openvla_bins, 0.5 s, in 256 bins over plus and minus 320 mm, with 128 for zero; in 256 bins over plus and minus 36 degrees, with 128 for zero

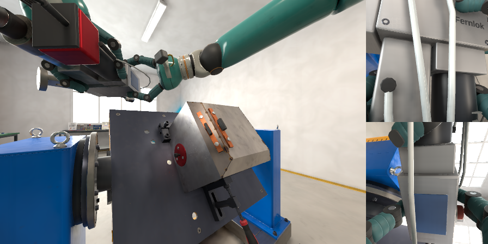R -148 -107 342, -97 22 12, -22 -97 3, 60, tips 0 -30 146, 12 40 150, -12 56 146. L -179 -89 257, 24 83 51, 95 -31 5, 71, tips 0 51 144, 12 -39 146, -12 -35 145. Base. Head 3 0. Camera 1099, 0 -100 0

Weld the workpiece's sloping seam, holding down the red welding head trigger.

128 128 128 128 128 128 93 128 128 128 128 128 128 128 128 128 128 128 128 128 128 128 114 128 128 128 128 128 128 128 128 128 127 127 128 128 128
